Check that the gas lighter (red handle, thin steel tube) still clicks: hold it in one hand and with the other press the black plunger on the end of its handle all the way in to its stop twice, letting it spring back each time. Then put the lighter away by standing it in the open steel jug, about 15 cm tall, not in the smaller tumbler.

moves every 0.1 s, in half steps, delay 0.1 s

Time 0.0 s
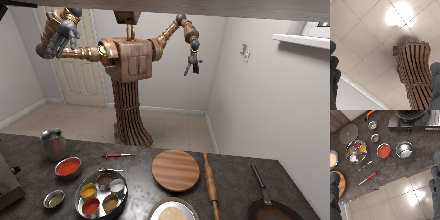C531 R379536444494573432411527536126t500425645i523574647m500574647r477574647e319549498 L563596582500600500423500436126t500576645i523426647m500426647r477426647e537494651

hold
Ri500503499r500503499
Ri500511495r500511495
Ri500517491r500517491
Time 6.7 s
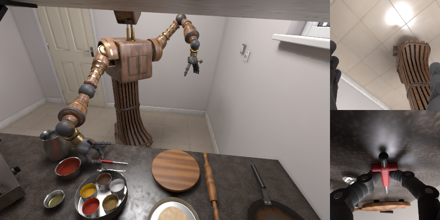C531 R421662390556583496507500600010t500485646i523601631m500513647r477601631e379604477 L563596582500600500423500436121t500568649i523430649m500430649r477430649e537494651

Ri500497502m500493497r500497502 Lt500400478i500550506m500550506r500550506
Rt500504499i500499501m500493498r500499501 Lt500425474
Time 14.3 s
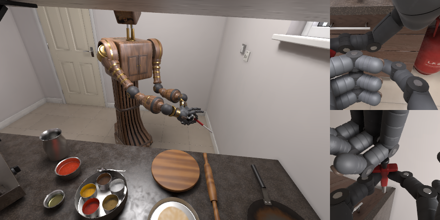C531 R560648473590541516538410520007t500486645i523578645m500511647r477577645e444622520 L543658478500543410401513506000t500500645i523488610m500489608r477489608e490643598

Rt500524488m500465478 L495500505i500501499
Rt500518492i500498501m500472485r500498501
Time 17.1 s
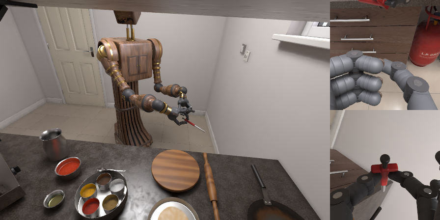C531 R538643461582556510543427553008t500486645i523576646m500511647r477575646e432629517 L545653502498544410401511508000t500500645i523489609m500489608r477489608e495648620

R406472457462490512500t500522489m500468480 L515494540
R406468459464490512500t500524488m500465478 L506496521
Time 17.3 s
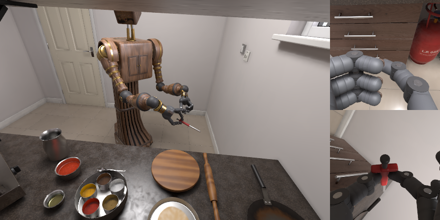C531 R527640456579561504544438564007t500486645i523577646m500511647r477577645e426632515 L548652507497544410401511509000t500500645i523489609m500489608r477489608e498648625

R408466458463490510500t500526486m500462474
R412466457461488510500
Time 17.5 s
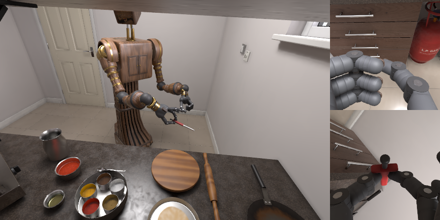C531 R516636451577564498544449574007t500487645i523577645m500511647r477577645e420633512 L548652509497544410401511509000t500500645i523489609m500489608r477489608e499648626

R412466459462488512500
R410462464460488513500
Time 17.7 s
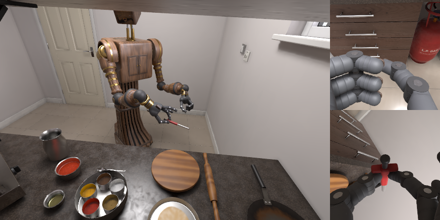C531 R506633446574567492543463583007t500487644i523577645m500511647r477577645e413634509 L549652509497544410401511509000t500500645i523489609m500489608r477489608e499648626

R408462467458488511500 L499498502
R406464467458488513500
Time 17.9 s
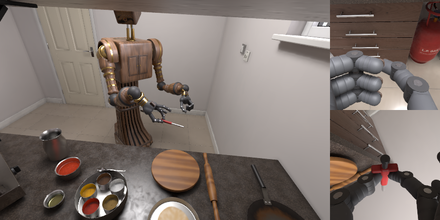C531 R496629442571568484540479589007t500487644i523577645m500511647r477577645e405634506 L549652509497544410401511509000t500500645i523489609m500489608r477489608e499648626

R404464466459490517500
R402468468460490519500 L499500498
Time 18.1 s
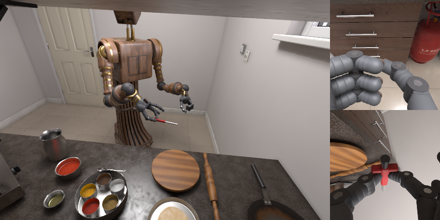C531 R485625439568569476536496593007t500487644i523577645m500511647r477577645e395634503 L549652509497544410401511509000t500500645i523489609m500489608r477489608e499648627

R403468470460490521500
R403468472461490525500
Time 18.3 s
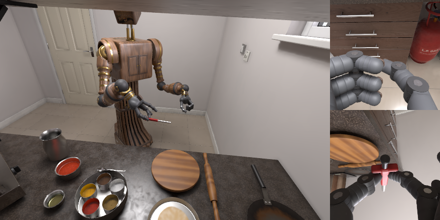C531 R474622435564570468532514594007t500487644i523577645m500511647r477577645e384631500 L549652509497544410401511509000t500500645i523489609m500489608r477489608e499648626

R404468474462492529500
R403468476465492532500
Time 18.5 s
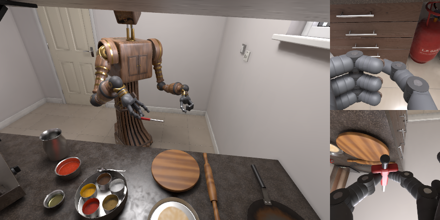C531 R463618432558571459527531591007t500487644i523577645m500511647r477577645e374628497 L549652509497544410401511509000t500500645i523489609m500489608r477489608e499648626

R403468478466492534500 L499498502
R403464478468492535500
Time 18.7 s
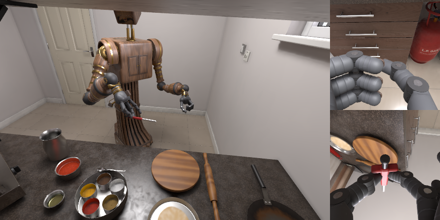C531 R453615429550572452519546587007t500487644i523577645m500511647r477577645e362622494 L549652509497544410401511508000t500500645i523489609m500489608r477489608e499648627

R404464474471492539500 L498498501
R405466470474492542500
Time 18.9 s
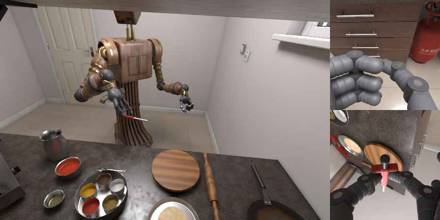C531 R441610426541572444508558581007t500487644i523577645m500511647r477577645e351613492 L548652510497544410401511508000t500500645i523489609m500489608r477489608e499648626

R405466472476492544500 L501502498
R404464474479492547500
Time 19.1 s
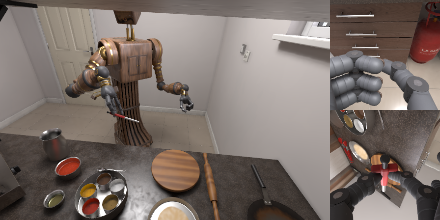C531 R431607423531572438495566575007t500487644i523577645m500511647r477577645e341602490 L549652509497544410401511509000t500500645i523489609m500489608r477489608e499648626

R404462474484494548500
R408460473488494549500
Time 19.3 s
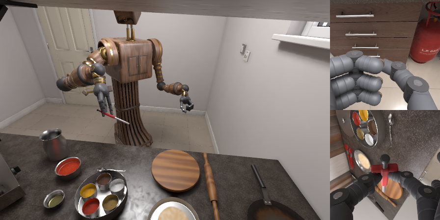C531 R419603420520572434480569570007t500487644i523577645m500511647r477577645e333589490 L549652509497544410401511509000t500500645i523489609m500489608r477489608e499648626

R410458472491494550500t500520490i500499501m500468481
R412452474495494549500t500515493i500498501m500475487r500499501
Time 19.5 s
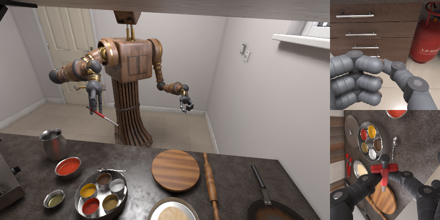C531 R409599417508572431466567566007t500487644i523577645m500511647r477577645e328575490 L548652509497544410401511509000t500500645i523489609m500489608r477489608e499648626

R413450476501496549500t500518492i500499500m500471484e477398506
R409448477503498551500t500521490m500467481r500500501
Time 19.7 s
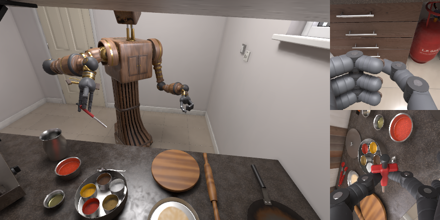C531 R399593413495571430452559564007t500487645i523576646m500511647r477577645e325562491 L549652509497544410401511509000t500500645i523489609m500489608r477489608e499648626

R406454475506498552500t500523488i500501500m500464478r500501500
R410468474511498555500t500526486m500462474 L502500499
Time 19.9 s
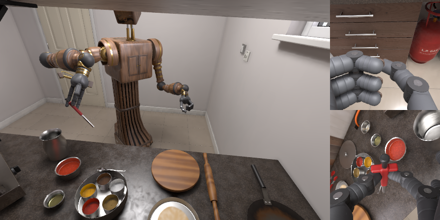C531 R388588411482570431441548565007t500487645i523576645m500511647r477577646e324554492 L548652509497544410401511509000t500500645i523489609m500489608r477489608e499648626

R418482472513498557500i500501500r500501499 L502500499
R424494473515496556500
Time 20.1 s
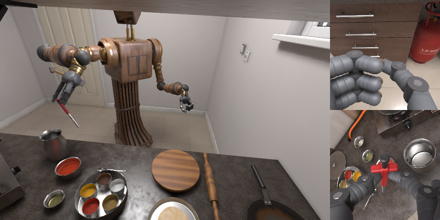C531 R378585408467568435431531566007t500487645i523577645m500511647r477577646e326541493 L548652509497544410401511509000t500500645i523489609m500489608r477489608e499648626

R429504474516498554500t500525486
R442506476515498541500
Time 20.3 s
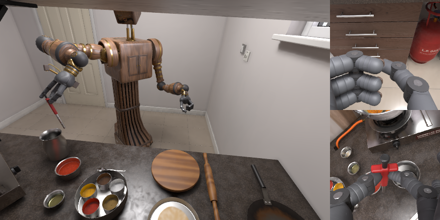C531 R369585405454564438426511566007t500487644i523577645m500511647r477578645e329534492 L549652509497544410401511508000t500500645i523489609m500489608r477489608e499648626

R460504484512498530500
R478502494506500515500t500523488m500464477r500499500
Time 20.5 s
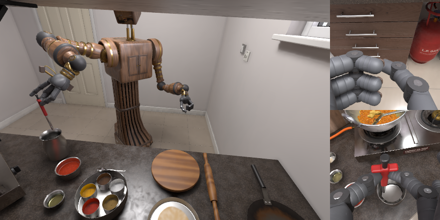C531 R363585402446560441425496566007t500487644i523577645m500511647r477578645e332532491 L549652509497544410401511508000t500500645i523489609m500489608r477489608e499648626

Rt500517492i500498501m500472484r500497501
R499498502498500501500t500511495i500497501m500480490
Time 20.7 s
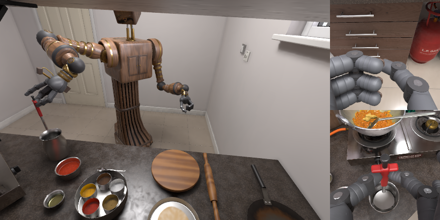C531 R362586402443558442425492566007t500487644i523577645m500511647r477577645e332532491 L549652509497544410401511508000t500500645i523489609m500489608r477489608e499648626

R501498502i500499500r500499501
Rr500501500
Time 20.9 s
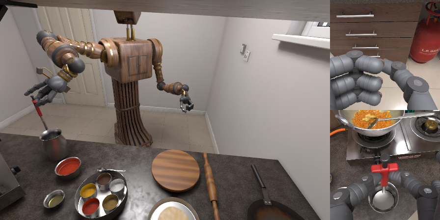C531 R362585402443558442425492566008t500486644i523575646m500512647r477576646e332532491 L549652509497544410401511509000t500500645i523489609m500489608r477489608e499648626

R500504500i500502499
R501528502499500502500
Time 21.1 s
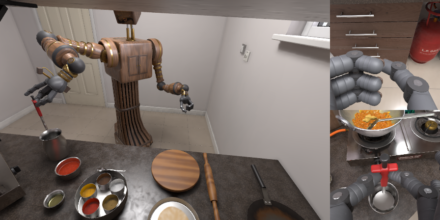C531 R362586402443558442425492566008t500486645i523576646m500511647r477577646e332532491 L549652509497544410401511509000t500500645i523489609m500489608r477489608e499648626

R501556502495500505500
R498576501
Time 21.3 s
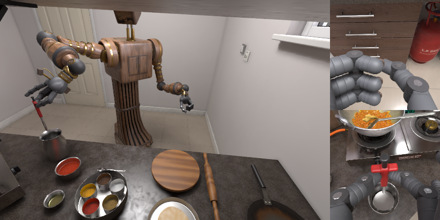C531 R362590402442556441425492566008t500486645i523577645m500511647r477577646e333533489 L549652509497544410401511509000t500500645i523489609m500489608r477489608e499648626

R496584501
R498588501t500514494m500478489
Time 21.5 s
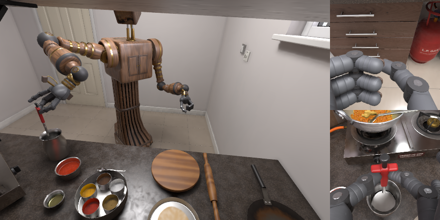C531 R362599402442555440425492566008t500486645i523577645m500511647r477577646e335534487 L549652510498544410401511508000t500500645i523489609m500489608r477489608e498648627

R499588498t500516493i500501500m500474487r500501499 L501500498
R499588498t500519491m500471483
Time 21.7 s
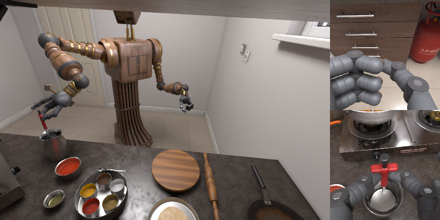C531 R361609402441555440425492566008t500486645i523577645m500511647r477577646e341533483 L548652509497544410401512508000t500500645i523489609m500489608r477489608e499648626

R500582500t500521490m500468481 L500500500
R498562501t500524488m500464478
